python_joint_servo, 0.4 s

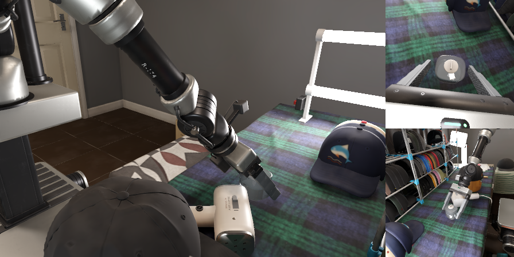R joints 8 65 40 101 -18 -1 -45, 539 354 31, 24 61 -76, 93 -37 0, 108. Torso joints 157. Camera 767 -202 417, -57 72 -40, 78 62 2
arm.servo_j([0.131, 1.135, 0.691, 1.762, -0.316, -0.018, -0.787])
arm.gripper.move(0.108)
torso.move(0.157)

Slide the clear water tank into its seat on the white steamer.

arm.servo_j([0.181, 1.194, 0.729, 1.770, -0.352, -0.069, -0.820])
